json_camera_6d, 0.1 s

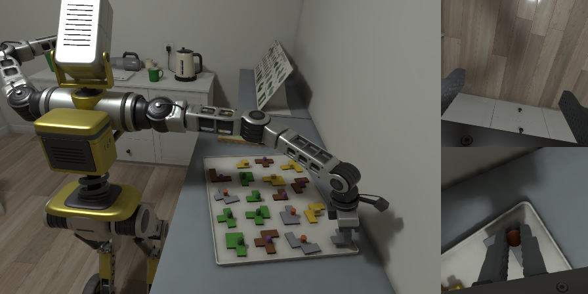R 363 253 752, 26 85 46, -23 52 -82, 15. L -625 -305 1257, -4 84 54, -99 -9 5, 110. Base. Camera 644, 4 -84 -54
{"right": {"position": [0.363, 0.253, 0.752], "rotation": [0.938, -0.107, -0.329, -0.230, 0.518, -0.824], "gripper": 0.015}, "left": {"position": [-0.625, -0.305, 1.257], "rotation": [-0.091, 0.535, -0.840, -0.995, -0.086, 0.053], "gripper": 0.110}, "base": [0.000, 0.000, 0.000]}

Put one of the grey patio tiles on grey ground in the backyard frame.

{"right": {"position": [0.362, 0.227, 0.740], "rotation": [0.936, -0.103, -0.336, -0.238, 0.517, -0.822], "gripper": 0.000}, "left": {"position": [-0.625, -0.305, 1.257], "rotation": [-0.091, 0.535, -0.840, -0.995, -0.086, 0.053], "gripper": 0.110}, "base": [0.000, 0.000, 0.000]}
